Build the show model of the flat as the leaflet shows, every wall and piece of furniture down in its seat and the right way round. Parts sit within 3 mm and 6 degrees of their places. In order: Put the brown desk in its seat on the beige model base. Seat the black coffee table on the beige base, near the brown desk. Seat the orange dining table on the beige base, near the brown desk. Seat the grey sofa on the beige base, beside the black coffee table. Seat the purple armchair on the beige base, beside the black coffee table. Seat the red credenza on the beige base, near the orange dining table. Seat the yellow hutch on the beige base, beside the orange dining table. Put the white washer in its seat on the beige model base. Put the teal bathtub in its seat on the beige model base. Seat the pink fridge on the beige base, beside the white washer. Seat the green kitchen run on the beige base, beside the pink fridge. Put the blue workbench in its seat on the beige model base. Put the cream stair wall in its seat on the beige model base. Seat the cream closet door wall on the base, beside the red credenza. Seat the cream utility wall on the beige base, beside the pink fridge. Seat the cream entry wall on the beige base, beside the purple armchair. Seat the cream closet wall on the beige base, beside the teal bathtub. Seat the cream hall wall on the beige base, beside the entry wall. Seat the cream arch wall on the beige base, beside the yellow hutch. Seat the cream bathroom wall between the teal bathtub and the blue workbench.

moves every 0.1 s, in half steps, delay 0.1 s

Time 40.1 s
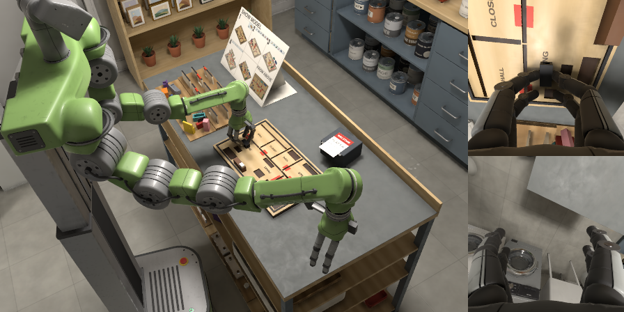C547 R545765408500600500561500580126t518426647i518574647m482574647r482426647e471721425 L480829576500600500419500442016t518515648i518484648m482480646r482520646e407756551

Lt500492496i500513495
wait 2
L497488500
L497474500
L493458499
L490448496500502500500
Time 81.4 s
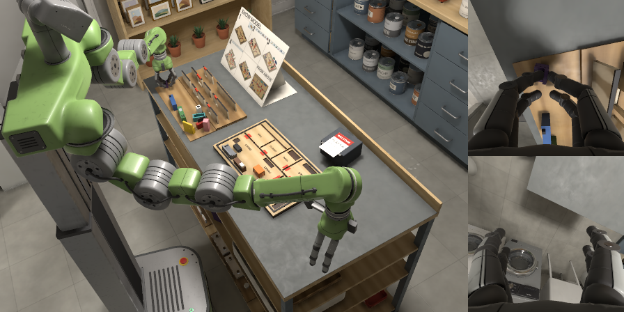C547 R544765408500600500561500580126t518426647i518574647m482574647r482426647e471720425 L389830682500600500597500526003t518508646i518490647m482485646r482514647e382737611

L501468496500504500500e500516482
L506444490500512500500
L514426478500524500500
L527426463500544500500e510508453
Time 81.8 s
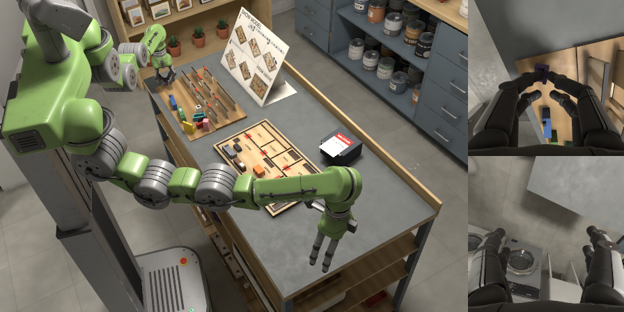C547 R544765408500600500561500580126t518426647i518574647m482574647r482426647e471720425 L390824681500600500598500522003t518508646i518490647m482485646r482514647e382739608

L539442449498560499500
L550462440498572499500
L555478437498582499500
L557492435499586502500
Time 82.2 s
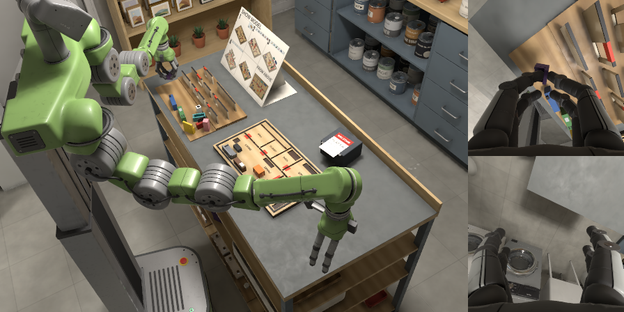C547 R544765408500600500561500580126t518426647i518574647m482574647r482426647e471720425 L398811672500600501598500482003t518508646i518490647m482485646r482514647e385742596

L557498435499586502500
L557500433498584499500
L557498433498584499500
L555498434497586500500
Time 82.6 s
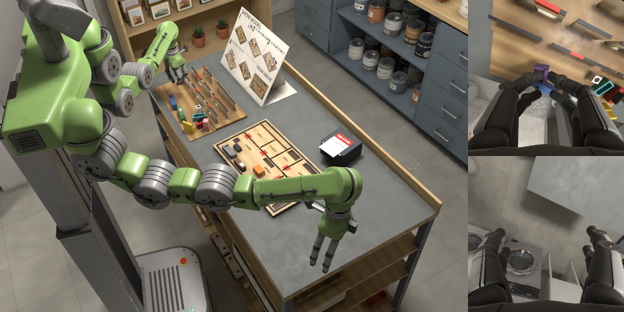C547 R544765408500600500561500580126t518426647i518574647m482574647r482426647e471720425 L410810659500600501569501428003t518508646i518490647m482485646r482514647e388747584

L557500435497586500500
L557500435498584499500
L558500434498584499500e512522462
L555500434498584499500e512520465
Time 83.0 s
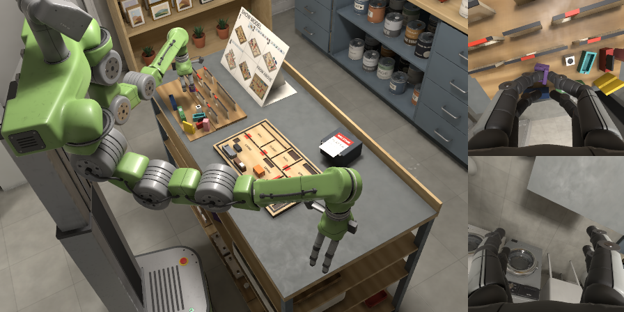C547 R544765408500600500561500580126t518426647i518574647m482574647r482426647e471720425 L423810645500600501513501401003t518508646i518490647m482485646r482514647e391751574

Re503498500 L555500434497586500500e512518468
L556498437500584500500
L556498437500584500500
L557498435498584499500
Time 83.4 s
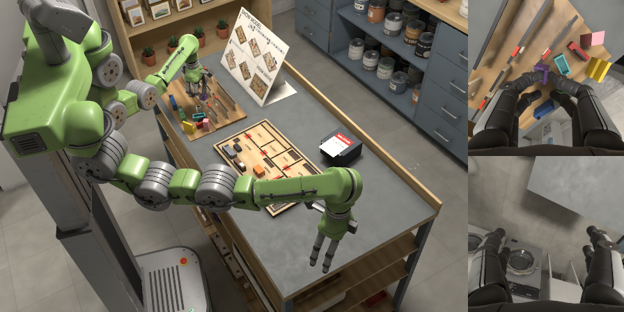C547 R544765408500600500561500580126t518426647i518574647m482574647r482426647e471720425 L435810631500600501453501412003t518508646i518490647m482485646r482514647e393755566

L554500436497584500500
L554500436497584500500
L557500435498584499500
L556500437498584499500
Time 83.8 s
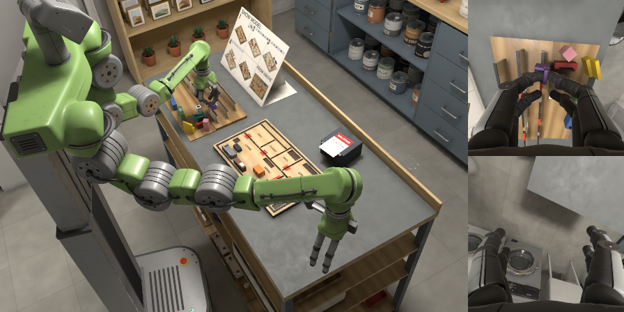C547 R544765408500600500561500580126t518426647i518574647m482574647r482426647e471720425 L447810617500600500410500456003t518508646i518490647m482485646r482514647e395757561

L554500436500584500500
L556498437500584500500
L556498437498584499500
L554502438498582499500
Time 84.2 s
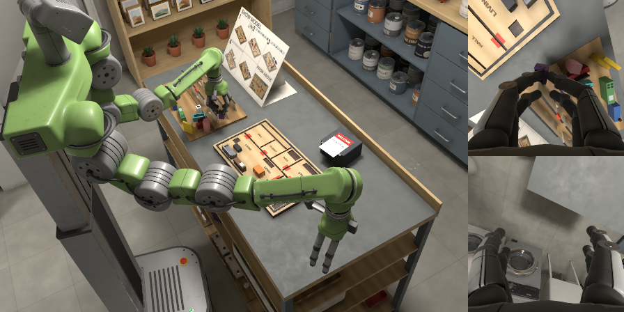C547 R544765408500600500560500580126t518426647i518574647m482574647r482426647e471720425 L459810603500600501401500517003t518508646i518490647m482485646r482514647e398758557

L552508441498578499500
L543518448498570499500
L537526455498558499500
L528538466500546500500
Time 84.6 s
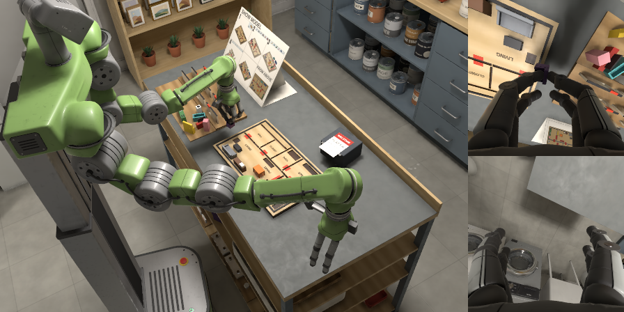C547 R545765408500600500561500580126t518426647i518574647m482574647r482426647e471720425 L471812591500600500426500568003t518508646i518490647m482485646r482514647e403760555

L520546475500534500500
L510544485498520499500
L505536494498510499500
L501524498
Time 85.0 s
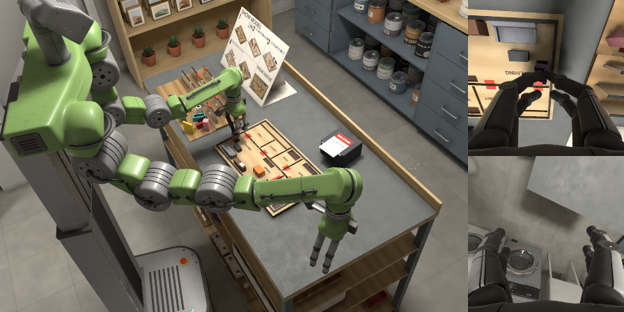C547 R545765408500600500560500580126t518426647i518574647m482574647r482426647e471720425 L476821585500600500447500585003t518508646i518490647m482485646r482514647e405764553

L499510502
L497502500
hold
hold
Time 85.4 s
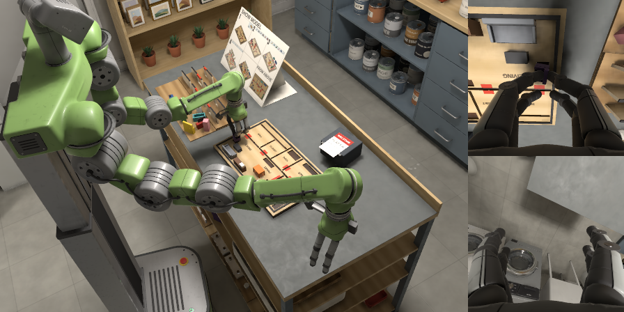C547 R545765408500600500561500580126t518426647i518574647m482574647r482426647e471720425 L476824585500600499448500585003t518508646i518490647m482485646r482514647e406765553

hold
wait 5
L497500503
hold
hold
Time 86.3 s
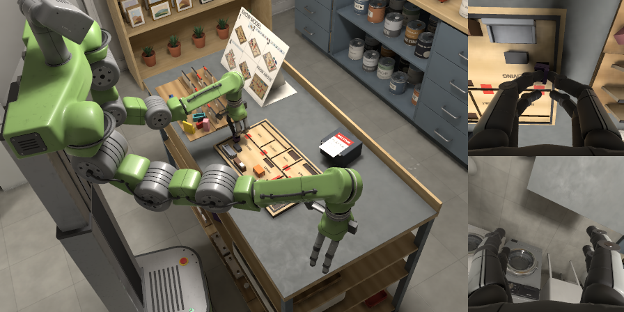C547 R544765408500600500561500580126t518426647i518574647m482574647r482426647e471720425 L476825585500600499448500585003t518508646i518490647m482485646r482514647e406765553

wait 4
L499504502501500498500e498490499
L499508502503500497500e497494497
L499510502
L497510500
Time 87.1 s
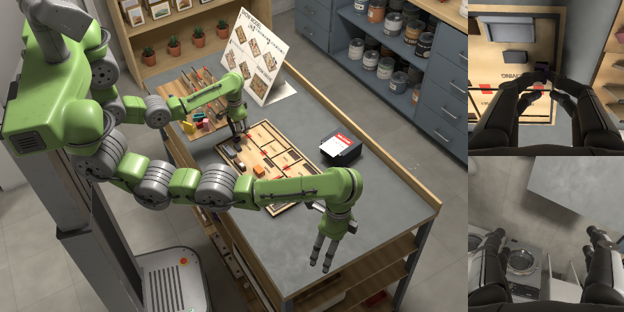C547 R545765408500600500561500580126t518426647i518574647m482574647r482426647e471720425 L476825585501600500448500585003t518508646i518490647m482485646r482514647e405764553

L499506502
L499510502
L498510499
L498512499t501499501i500502500
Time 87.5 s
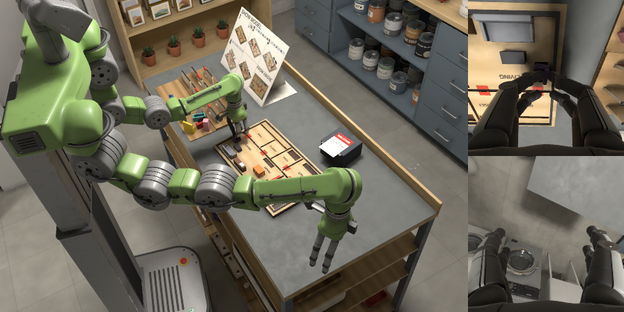C547 R544765408500600500561500580126t518426647i518574647m482574647r482426647e471720425 L476827585501600501448500585002t518509646i518491647m482485646r482514647e405764553

Lt501498501i500503500
Lt501496500
Lt501492498i500502501
Lt501489496i500502502
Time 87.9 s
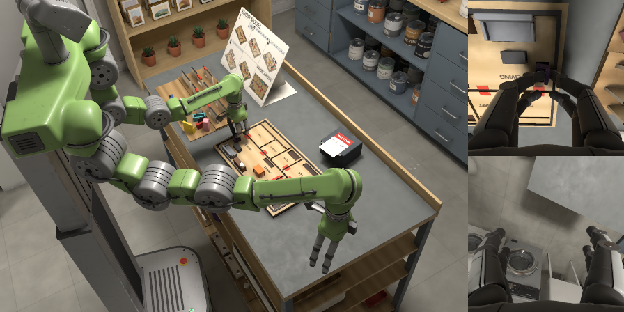C547 R544765407500600501561500580126t518426647i518574647m482574647r482426647e471720425 L477827585501600501448500585003t519510649i518492646m482485646r482514647e406764553

Lt500487493i500503501
hold
Le496492499
L497504500
L496498502501498498500
L497494500
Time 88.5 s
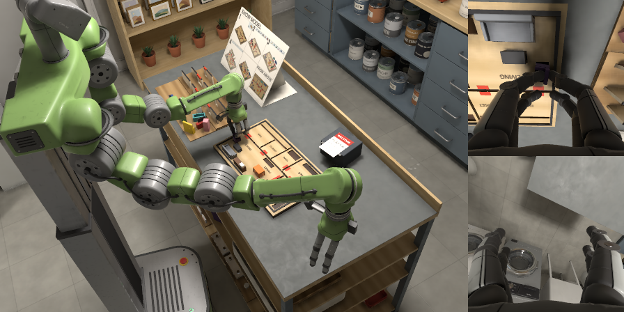C547 R544765408500600500560499580126t518426647i518574647m482574647r482426647e471719425 L477826585501600500448500585002t519509647i518491647m482485646r482514647e406762553

L498492499
Lt500501501i500504497
Lt499504502
Lt499505502i500507496
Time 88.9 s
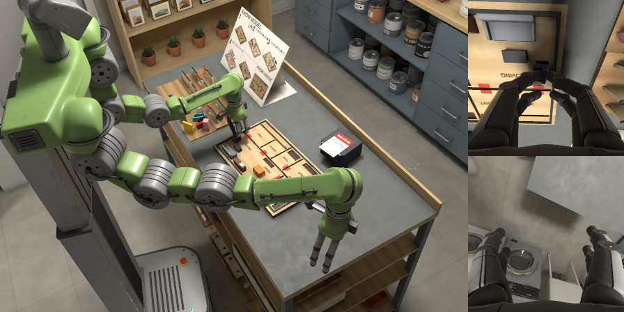C547 R545765408500600500561500580126t518426647i518574647m482574647r482426647e471719425 L477826585502600501447500585003t519506646i518487649m482485646r482514647e405763553

R496498502 Li500510495
Lt499499500i500511496
Lt500494498
hold
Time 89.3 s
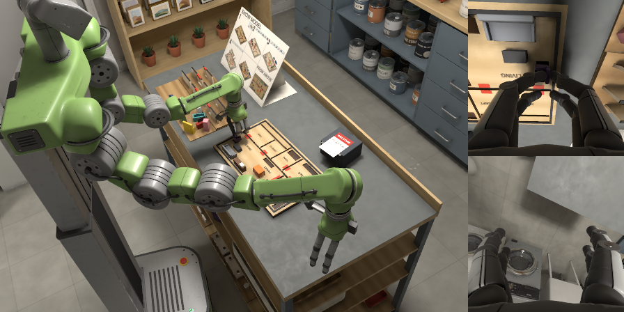C547 R544765408500600500561500580126t518426647i518574647m482574647r482426647e471720425 L477825585502600501447500585004t518513648i518494645m482485646r482514647e405763553

hold
L500504503490496520500t501494497i500497501
L502506504481494539500t501490496i500496502
L503504505486494531500t502487494i500495502
